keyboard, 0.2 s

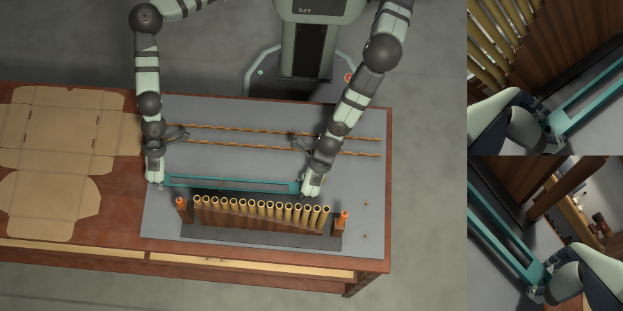R -294 1630 505, -3 100 -1, -10 -1 -100, 21, tips 13 15 105, 12 60 105, 6 36 57, -8 34 51. L 103 1640 467, -35 94 2, 10 2 99, 26, tips 14 -7 104, 13 -54 106, 5 -37 62, -8 -34 55. Base. Camera 1664, -5 94 33, 100 5 0

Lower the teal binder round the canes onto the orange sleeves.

R> r1 x15 middle 0 0 -1 ring 0 0 -2 L> r1 x16 thumb 0 -4 0 index 1 3 -1 middle 0 0 -1 ring 0 1 -1
